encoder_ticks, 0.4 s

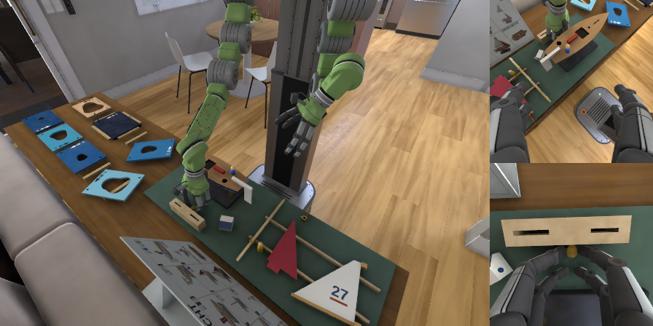R joints -22 26 25 25 153 82 -90, 596 -6 752, 14 0 -99, -1 -100 0, 16, tips 18 -15 148, 18 17 148, -18 12 147, -18 -11 147. L joints 30 -39 31 136 104 -156 103, 321 180 984, 37 -41 -83, -71 -70 4, 126, tips 18 74 147, 18 -74 147, -18 -74 147, -18 74 147. Torso joints 747. Base. Camera 878 447 1452, -56 -45 -70, -62 79 -1
1800,2349,2334,2336,3790,2985,1023,16,18,-15,148,18,17,148,-18,12,147,-18,-11,147,2389,1609,2406,3595,3232,272,3220,126,18,74,147,18,-74,147,-18,-74,147,-18,74,147,747,0,0,2048

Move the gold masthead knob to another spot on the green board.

1800,2349,2333,2335,3790,2985,1023,0,18,-9,145,18,8,144,-18,2,143,-18,-1,144,2389,1609,2406,3594,3232,272,3220,126,18,74,147,18,-74,147,-18,-74,147,-18,74,147,747,0,0,2048
